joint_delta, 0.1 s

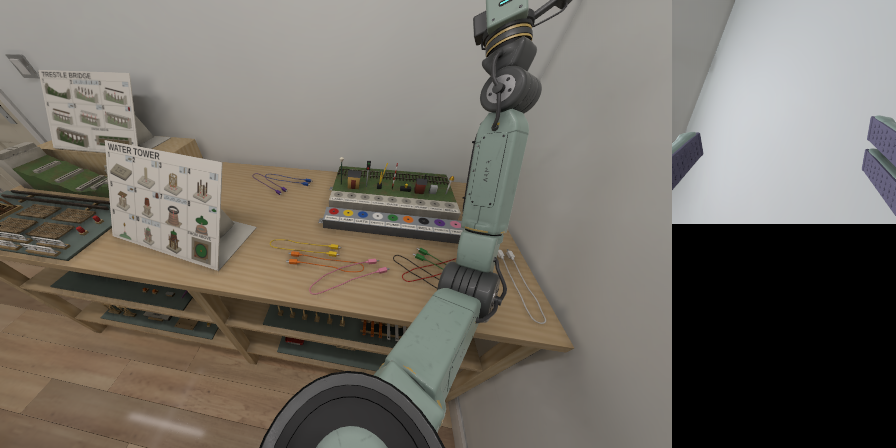R joints 38 72 -20 85 -105 13 20, 867 -174 622, 63 17 76, 71 -52 -47, 120. Torso joints 618. Base. Camera 238 13 533, 72 11 -68, 15 -99 0

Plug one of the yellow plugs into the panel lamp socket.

R564512456569503671575500 T501 B500500500
